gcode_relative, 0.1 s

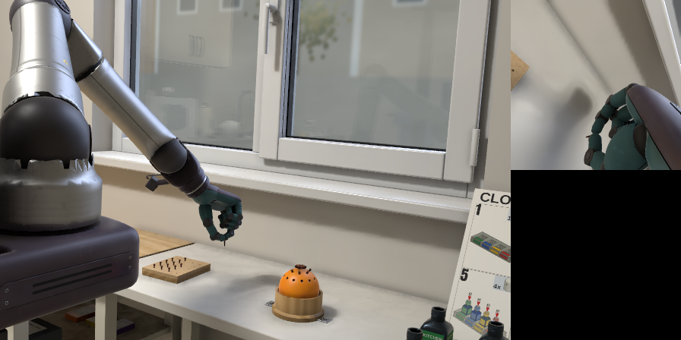R 586 98 103, 2 -39 -92, 100 -5 4, 0, tips 18 38 107, 20 53 108, 7 45 64, -10 42 57, -22 41 52. Base. Camera -366 -612 410, 82 56 -12, 56 -82 5

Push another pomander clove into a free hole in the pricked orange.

G91 G1 X-3.5 Y-20.7 Z4.0 A-1.8 B0.0 C2.1 S0.0
